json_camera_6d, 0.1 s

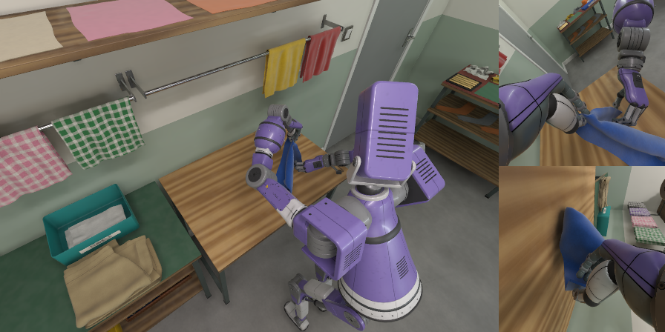R 267 -7 1294, -49 -14 86, -82 42 -39, 20, tips 15 31 123, 21 65 125, 4 67 125, -13 65 122. L 207 -126 1181, -2 65 76, -82 42 -39, 0, tips 12 -44 122, 22 -55 126, 3 -56 126, -13 -48 122. Base. Camera 1052, 2 -66 -75
{"right": {"position": [0.267, -0.007, 1.294], "rotation": [0.307, 0.897, 0.318, -0.818, 0.420, -0.394], "gripper": 0.020, "thumb": [0.015, 0.031, 0.123], "index": [0.021, 0.065, 0.125], "middle": [0.004, 0.067, 0.125], "ring": [-0.013, 0.065, 0.122]}, "left": {"position": [0.207, -0.126, 1.181], "rotation": [0.572, 0.630, -0.525, -0.820, 0.420, -0.390], "gripper": 0.000, "thumb": [0.012, -0.044, 0.122], "index": [0.022, -0.055, 0.126], "middle": [0.003, -0.056, 0.126], "ring": [-0.013, -0.048, 0.122]}, "base": [0.000, 0.000, 0.000]}

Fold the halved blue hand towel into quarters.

{"right": {"position": [0.267, -0.006, 1.294], "rotation": [0.311, 0.898, 0.311, -0.818, 0.419, -0.394], "gripper": 0.017, "thumb": [0.015, 0.031, 0.124], "index": [0.021, 0.062, 0.125], "middle": [0.004, 0.063, 0.125], "ring": [-0.013, 0.063, 0.122]}, "left": {"position": [0.207, -0.126, 1.181], "rotation": [0.572, 0.630, -0.525, -0.820, 0.420, -0.389], "gripper": 0.000, "thumb": [0.020, -0.075, 0.105], "index": [0.019, -0.032, 0.115], "middle": [0.005, -0.044, 0.119], "ring": [-0.013, -0.049, 0.122]}, "base": [0.000, 0.000, 0.000]}
